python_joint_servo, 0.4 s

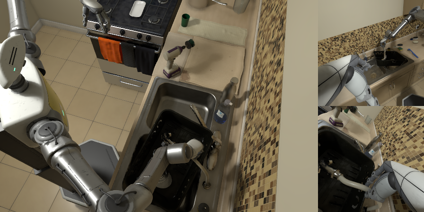R joints 88 95 -115 118 56 -29 43, 588 -464 367, -1 -14 -99, 95 31 -6, 10, tips 15 32 136, 26 57 136, 0 58 137, -11 49 127. L joints 60 100 -26 129 136 -64 9, 430 251 639, -24 -25 -94, -65 76 -3, 104, tips 9 10 133, 25 -112 135, 6 -113 135, -11 -113 131. Torso joints 892. Camera 293 -690 1449, 23 43 -87, 88 -47 0
right.servo_j([1.538, 1.652, -2.011, 2.064, 0.974, -0.506, 0.748])
right.gripper.move(0.010)
right.move_thumb(0.015, 0.032, 0.136)
right.move_index(0.026, 0.057, 0.136)
right.move_middle(0.000, 0.058, 0.137)
right.move_ring(-0.011, 0.049, 0.127)
left.servo_j([1.039, 1.746, -0.447, 2.259, 2.380, -1.113, 0.163])
left.gripper.move(0.104)
left.move_thumb(0.009, 0.010, 0.133)
left.move_index(0.025, -0.112, 0.135)
left.move_middle(0.006, -0.113, 0.135)
left.move_ring(-0.011, -0.113, 0.131)
torso.move(0.892)

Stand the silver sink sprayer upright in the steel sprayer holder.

right.servo_j([1.520, 1.642, -2.116, 1.906, 1.423, -0.204, 0.343])
right.gripper.move(0.000)
right.move_thumb(0.021, 0.078, 0.116)
right.move_index(0.020, 0.036, 0.125)
right.move_middle(0.005, 0.042, 0.129)
right.move_ring(-0.012, 0.052, 0.129)
left.servo_j([1.038, 1.748, -0.447, 2.259, 2.382, -1.113, 0.161])
left.move_middle(0.007, -0.113, 0.135)
